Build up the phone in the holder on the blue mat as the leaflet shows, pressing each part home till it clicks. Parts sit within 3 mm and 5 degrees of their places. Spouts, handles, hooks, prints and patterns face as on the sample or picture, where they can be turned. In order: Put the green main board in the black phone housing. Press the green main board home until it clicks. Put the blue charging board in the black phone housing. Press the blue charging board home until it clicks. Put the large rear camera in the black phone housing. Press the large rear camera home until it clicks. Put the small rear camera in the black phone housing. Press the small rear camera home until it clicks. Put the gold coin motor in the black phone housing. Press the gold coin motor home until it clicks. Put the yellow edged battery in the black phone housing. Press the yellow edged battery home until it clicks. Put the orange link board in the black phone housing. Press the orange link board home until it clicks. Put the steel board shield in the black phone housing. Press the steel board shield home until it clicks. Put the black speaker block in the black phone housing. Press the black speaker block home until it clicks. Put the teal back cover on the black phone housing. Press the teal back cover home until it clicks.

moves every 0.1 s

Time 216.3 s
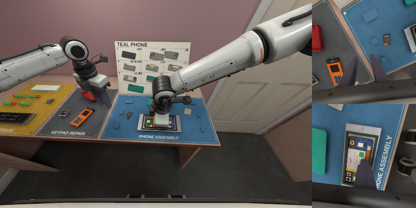C548 R503614315500598518496518402000e565508295 L435600333500600500593500462036e383540278 E500548

R500513500
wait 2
R500513500499500500500
hold
L500501503
hold
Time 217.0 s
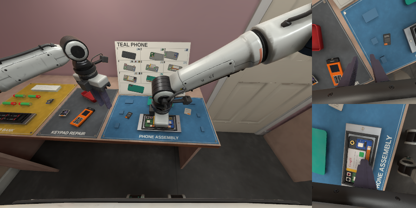C548 R503614315501598518496518402000e565508295 L435600333500600500593500462036e383540279 E500548

hold
hold
R500502500
R501492501499499500540
R507487505499493499540
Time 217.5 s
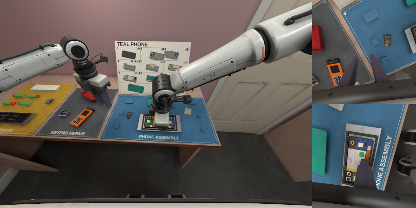C548 R503613314501599517497517402000e566507294 L435600333500600500593500462036e384540278 E500548

R515487509498486498540
R523492514497480497539 L500500500
R528495518496475497500
R531497518496472497500
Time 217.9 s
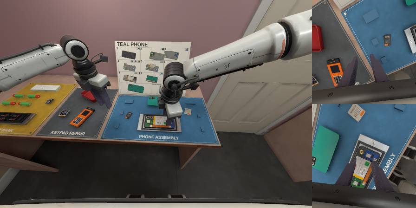C548 R512609320500599513526512404045e577508292 L435600333500600500593500462036e384540278 E500548

R531498518496471496500
R531499519496471497500
R530501519496471497500e519509496
R531502518497472498500e516508496
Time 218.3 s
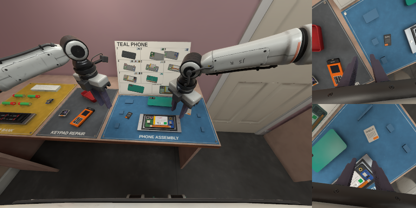C548 R526608328500600507565505424045e587513291 L435600333500600500593500462036e384540278 E500548

R531503518497472498500
R529504518497472499500
R527505517497474499500
R521507513497480499500
